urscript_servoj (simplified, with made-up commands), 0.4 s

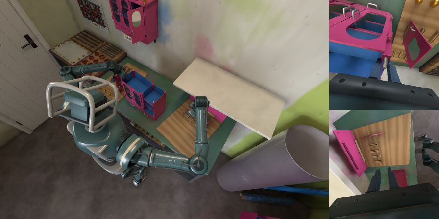R joints 107 68 -85 101 99 -95 -50, 468 -336 388, 22 11 -97, -97 11 -21, 20. L joints 81 68 -77 116 71 -77 44, 492 299 276, 44 -3 -90, 7 100 0, 18. Torso joints 492. Base. Camera -45 -447 1234, 43 28 -86, 59 -81 3
right: servoj([1.8712, 1.1789, -1.4907, 1.7642, 1.7196, -1.6496, -0.8643])
right: rq_move(209)
left: servoj([1.4155, 1.1921, -1.3369, 2.0159, 1.2462, -1.3401, 0.7667])
left: rq_move(214)
set_torso([0.492])
set_base([0.000, 0.000, 0.0000])

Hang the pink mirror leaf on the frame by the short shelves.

left: servoj([1.4236, 1.1972, -1.3296, 2.0240, 1.2567, -1.3528, 0.7660])
left: rq_move(209)
